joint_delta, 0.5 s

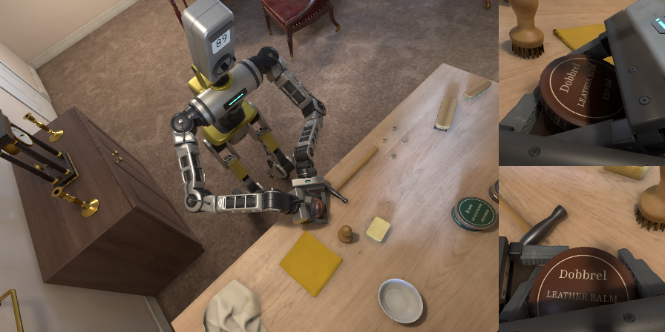R joints 66 32 -61 82 -102 58 -15, 598 -64 19, 41 59 -70, 82 -57 -1, 84. L joints 47 9 -54 89 -159 47 24, 581 -89 18, 71 -57 -41, -63 -78 -1, 78. Torso joints 337. Camera 830 -307 927, -52 17 -84, 63 74 -24

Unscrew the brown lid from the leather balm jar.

R493462510402615546268476 L508495494498517510494483 T499
